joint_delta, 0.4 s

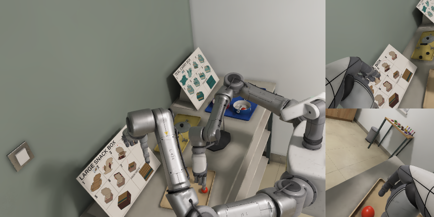R joints 100 36 -85 113 114 -42 -22, 476 119 874, -1 -1 -100, -34 94 -1, 34, tips 13 16 134, 17 85 135, 7 47 80, -11 44 71. L joints 95 76 -37 90 102 -99 15, 603 352 1250, 0 -1 -100, -87 50 0, 104, tips 9 10 133, 25 -112 135, 6 -113 135, -11 -113 131. Torso joints 560. Base. Camera 36 987 1995, 47 -68 -56, -87 -47 -15

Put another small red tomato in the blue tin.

R497496494499490510500499t501500500i500499500m500500499r500500500 L499501500501500501500500 B500500500
